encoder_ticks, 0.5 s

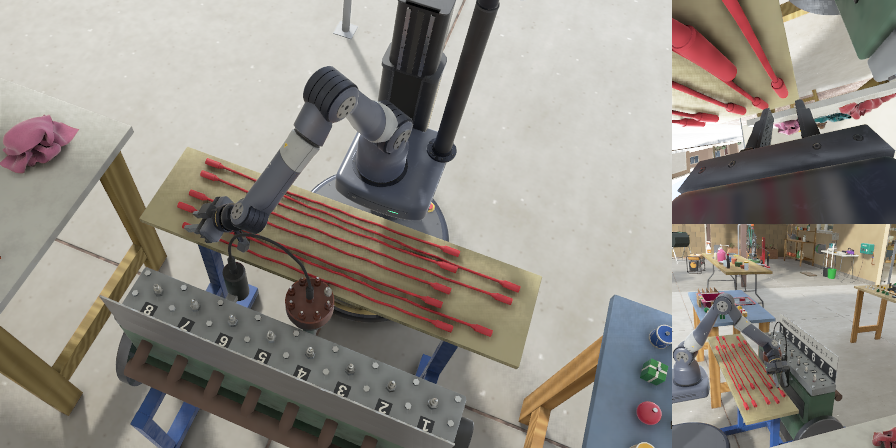R joints 24 42 85 -65 51 -71, 489 -363 52, 0 -77 -64, 100 -1 0, 34. Torso joints 375. Base. Camera 1100 217 1419, -47 -15 -87, -37 93 4
2322,2523,3019,1309,2625,1242,34,375,0,0,2048

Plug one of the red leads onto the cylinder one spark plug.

2327,2566,3025,1269,2602,1301,30,375,0,0,2048
